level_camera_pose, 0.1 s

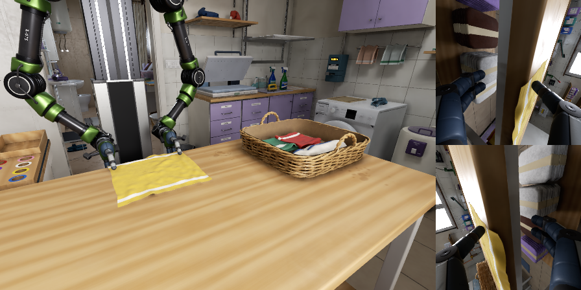R -393 413 759, 48 52 -71, -27 85 45, 78, tips 0 -49 145, 12 46 147, -12 46 147. L -175 412 895, 41 53 -74, 28 -85 -45, 78, tips 0 49 145, 12 -47 147, -12 -47 147. Base. Camera 1263, 0 36 93, 100 0 0
R402603440548552429473585545078t500500500i500500500m500500500 L456603474541553426528415455078t500500500i500500500m500500500 B500500500

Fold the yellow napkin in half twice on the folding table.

R401603442547553429473585545075t500504500 L455603476541553426528415455077t500498500
